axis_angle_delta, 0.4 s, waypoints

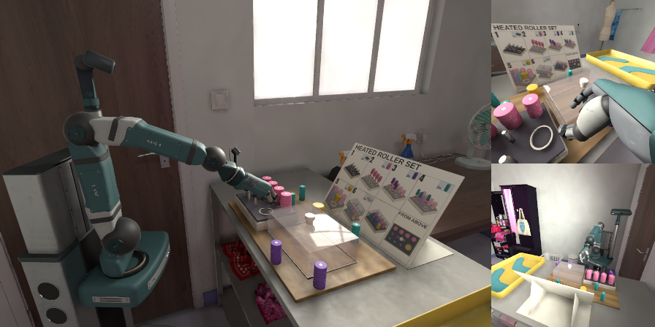R 514 116 143, 25 53 -81, 86 -50 -6, 26, tips 15 19 124, 15 75 125, 7 44 74. Base. Camera 501 -704 550, -6 95 -32, 100 5 -2

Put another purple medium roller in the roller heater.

position: 2.5 -15.1 -4.4; rotation: 0.05 -0.25 -0.97 19.7; gripper: 2.6; thumb: 0.0 0.0 0.0; middle: 0.0 0.0 0.0
